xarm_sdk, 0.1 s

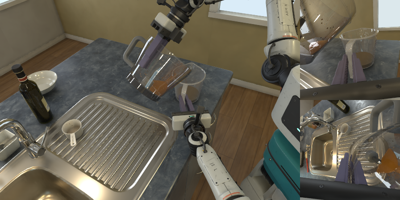R 439 -427 269, 67 9 -74, -64 -44 -63, 8. L 299 -406 88, -17 -97 -17, -98 18 -2, 11. Camera 547 196 689, -13 -72 -68, -97 24 -6
right.set_servo_cartesian([439.1, -427.5, 269.5, -139.6, -13.5, -67.0])
right.set_gripper_position(54)
left.set_servo_cartesian([298.9, -405.7, 88.3, -174.0, -80.2, -106.3])
left.set_gripper_position(75)

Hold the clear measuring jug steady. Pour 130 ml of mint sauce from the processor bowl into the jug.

right.set_servo_cartesian([462.1, -419.3, 255.9, -147.0, -13.5, -63.8])
right.set_gripper_position(0)
left.set_servo_cartesian([299.0, -405.7, 89.2, -174.2, -80.1, -106.1])
left.set_gripper_position(331)
